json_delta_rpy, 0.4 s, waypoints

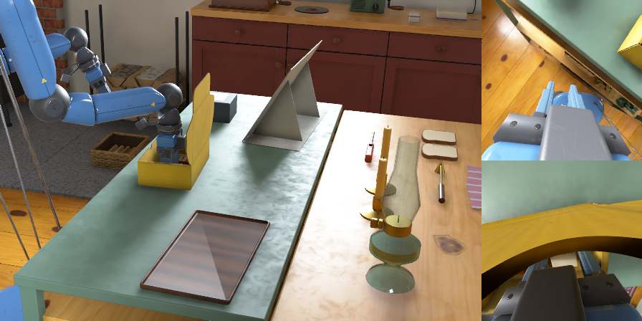R 472 -142 25, 0 0 -100, -47 -88 0, 59. L 358 237 124, 42 -3 -91, -9 -100 -1, 30. Base. Camera 105 -1846 819, 29 87 -40, 95 -31 3

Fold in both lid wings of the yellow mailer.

{"right": {"position": {"x": 0.5, "y": -0.1, "z": 50.8}, "rotation": {"roll": -0.2, "pitch": -1.0, "yaw": 7.0}, "grip": 0.43}, "left": {"position": {"x": 48.3, "y": -21.3, "z": 41.5}, "rotation": {"roll": 4.3, "pitch": 2.6, "yaw": -31.8}, "grip": 0.42}, "base": {"forward": 0.0, "left": 0.3, "turn_left": 0.0}}
